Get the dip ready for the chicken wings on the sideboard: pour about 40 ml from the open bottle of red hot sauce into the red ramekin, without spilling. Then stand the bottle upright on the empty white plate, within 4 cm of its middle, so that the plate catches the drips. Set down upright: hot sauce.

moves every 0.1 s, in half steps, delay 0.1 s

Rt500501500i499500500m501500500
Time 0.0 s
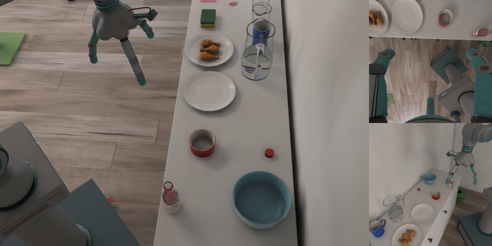C554 R445680437508600501443505418185t500394679i591553679m409553679e352607374

R501508502506500500500t500512500i490494500m510494500
R502522509517502499500
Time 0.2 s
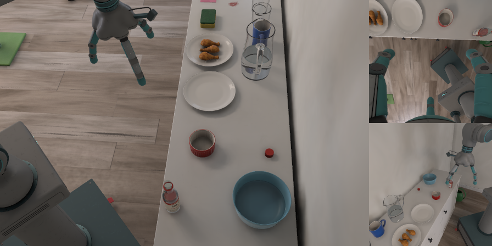C554 R445680437508600502443506418185t500395679i590552679m410552679e352607374

R503534511528504496500t500510499i491495499m509495499
R505542512533502493500t500507499i491495499m509495499
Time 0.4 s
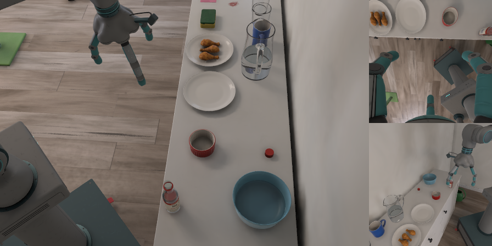C554 R445683439509599510442513420169t500406679i582547679m418547679e351607373

R507548512537500488500t500506500i490495500m510495500
R512552510541500483500t500506500i490494500m510494500
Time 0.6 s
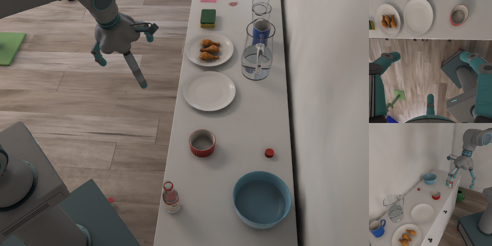C554 R446690441513596527443529423155t500411679i575543679m425543679e346608369

R518552501539500476500t500506500i489494500m511494500
R525554495533502468500t500507500i490494500m510494500
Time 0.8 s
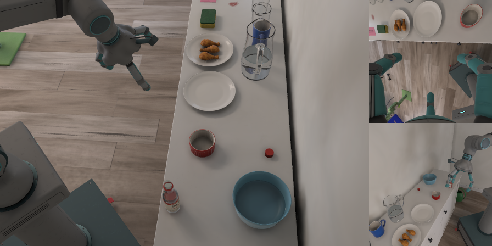C554 R448694442518591537445541428147t500413679i570541679m430541679e344608367

R530554484526504462500t500508500i490494500m510494500
R533552472517504457500t500508500i490494500m510494500
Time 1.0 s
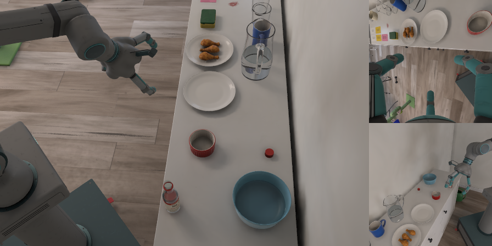C554 R451700442530583547450556434134t500418679i564537679m436537679e340609364

R535550460509510455500t500509500i490494500m510494500
R536548450503516455500t500509500i490494500m510494500
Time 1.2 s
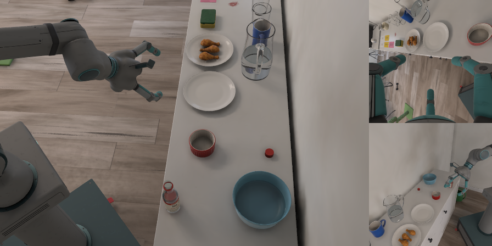C554 R457706437548572550461569439118t500425679i557533679m443533679e335611362

R531540453499516462500t500509500i496497500m504497500
R519526464499512475500t500509500i496497500m504497500e506488502
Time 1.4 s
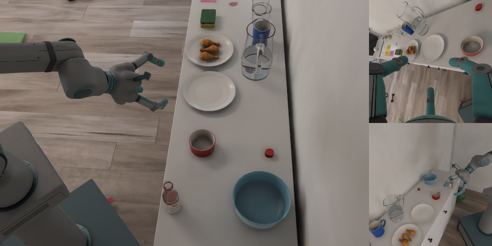C554 R461711431561564547468574441107t500430679i552530679m448530679e334612361

R514518473501510482500t500511500i496498500m503498500e515476511
R515518471501510484500t500502500i499500500m501500500e521478515
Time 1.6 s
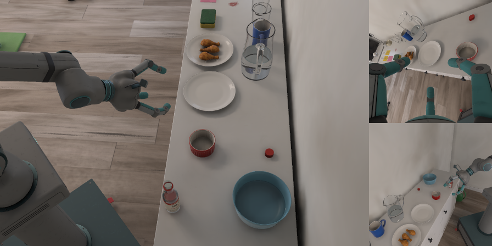C554 R462712429565561545470576442103t500435679i551529679m449529679e334611361

R515522465499514481500t500506499i489494498m511494498e521490515
R517532443500524473500t500505500i499499500m502499500e521504515
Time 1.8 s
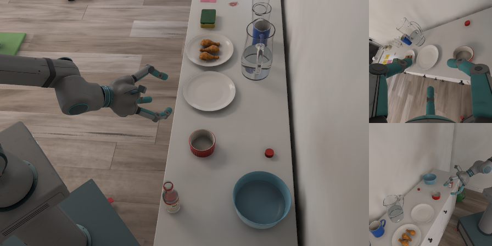C554 R464714425573555541473578444096t500438679i548528679m451528679e337608363

R517544417497534468500t500505500e530514519
R507546408492542470500i500500501m500500501e537516524
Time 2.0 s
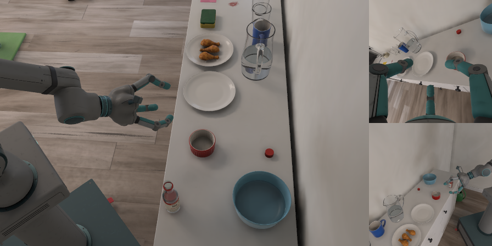C554 R466718418581548535475580446089t500442678i545526678m455526678e339609364

R494546408487548479500t500501500i502501500m498501500e545510530
R482544409487554488500t500501500i501501500
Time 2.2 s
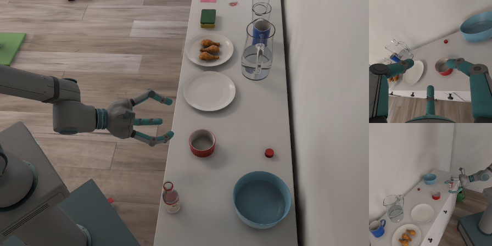C554 R467722407590540519475581447090t500443679i547527679m454527679e342611366

R473544410489558495500
R467540417494560500500
